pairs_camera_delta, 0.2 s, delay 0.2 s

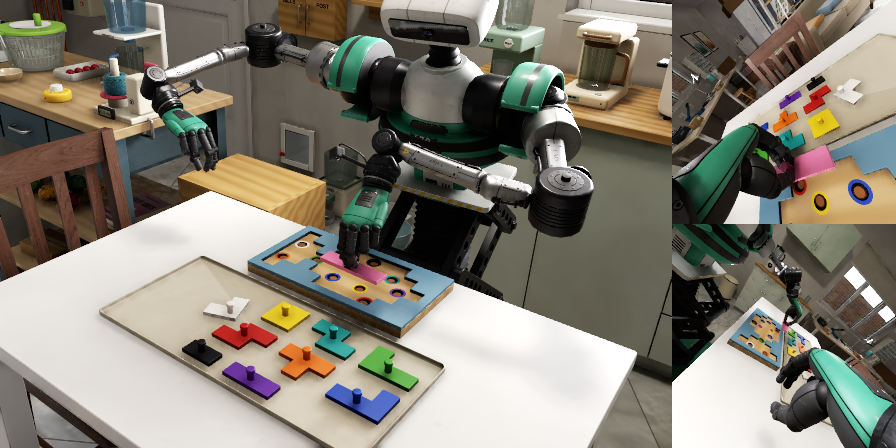R -301 -134 1495, 17 95 28, 70 8 -71, 26, tips 15 26 124, 23 67 125, 7 67 125, -9 40 66, -21 39 59. L 33 64 1252, -4 92 40, 44 -34 83, 6, tips 15 -36 124, 24 -58 125, 6 -58 126, -9 -41 63, -21 -39 57. Base. Camera 737, 3 -89 -46

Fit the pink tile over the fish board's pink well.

R: position x=+0 y=+0 z=+0 grip=+1 thumb thumb_x=+0 thumb_y=+0 thumb_z=+0 index index_x=+0 index_y=+0 index_z=+0 middle middle_x=+0 middle_y=+0 middle_z=+0 ring ring_x=+0 ring_y=+0 ring_z=+0 little little_x=+1 little_y=+0 little_z=+0 | L: position x=+14 y=-28 z=+98 rotation rx=+0.4 ry=+0.9 rz=-0.5 grip=-6 thumb thumb_x=+0 thumb_y=-4 thumb_z=-1 index index_x=+0 index_y=+2 index_z=-1 middle middle_x=+0 middle_y=+2 middle_z=-1 ring ring_x=+0 ring_y=+0 ring_z=+0 little little_x=+0 little_y=+0 little_z=+0 | base forward=+0 left=+0 turn_left=+0.0
